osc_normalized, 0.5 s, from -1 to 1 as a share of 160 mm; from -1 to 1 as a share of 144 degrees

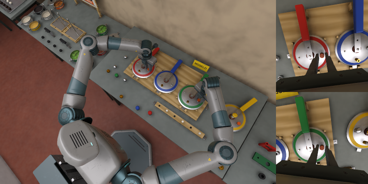R 704 -213 911, 0 0 -100, -21 -98 0, 27. L 667 215 911, 0 0 -100, 9 -100 0, 27. Base. Camera 254 -238 1961, 19 34 -92, 68 -72 -12

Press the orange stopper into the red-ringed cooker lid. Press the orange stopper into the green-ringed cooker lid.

[0.001, 0.001, 0.049, 0.000, 0.000, 0.000, 0.57, 0.002, 0.003, 0.046, 0.000, 0.000, 0.000, 0.58, 0.000, 0.000, 0.000]
